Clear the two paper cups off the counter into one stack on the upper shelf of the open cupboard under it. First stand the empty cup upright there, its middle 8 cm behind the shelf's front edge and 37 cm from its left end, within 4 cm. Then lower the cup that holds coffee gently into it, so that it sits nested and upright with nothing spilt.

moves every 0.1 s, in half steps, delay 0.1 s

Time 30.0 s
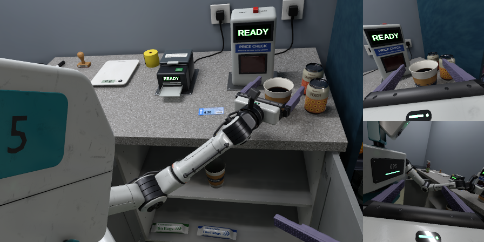C537 R511621315426507567567495574128e533672228 L559634458562503579579500438128e452666387

L500500498500500500460
L500500500500500500460
L500500500500500500460
L500500500500500500460
L500500500500500500477
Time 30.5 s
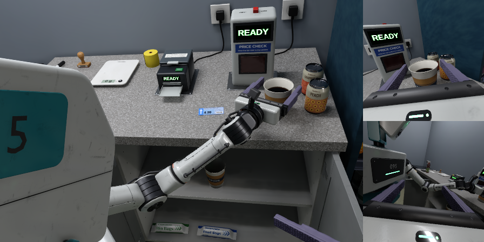C537 R511621315426507567567495574128e533672228 L559634457562503579579500438101e452666387

hold
hold
hold
hold
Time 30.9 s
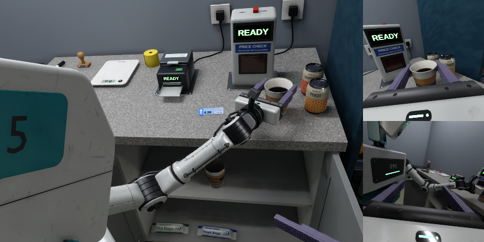C537 R511621315426507567567495574128e533672228 L559633457562503579579500438080e452666387

hold
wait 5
L500486500
L500474500
L500462500
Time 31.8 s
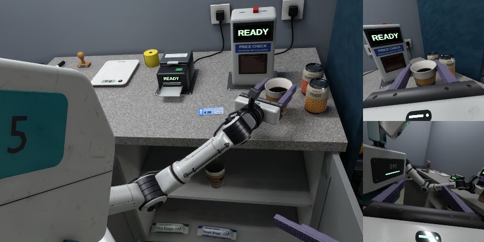C537 R511621315426507567567495574128e533672228 L559633458562503579579500438079e452665387

L500464498
L500476500
hold
hold
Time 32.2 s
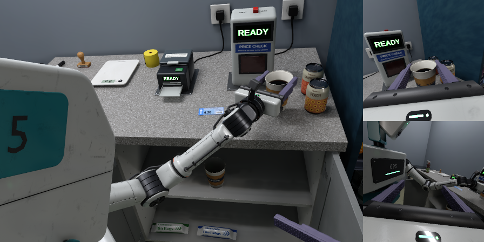C537 R511621315426507567567495574128e533672228 L559627457562503579579500438079e454662388

hold
L499490494
L495482487
L489482468500498500500e505510487
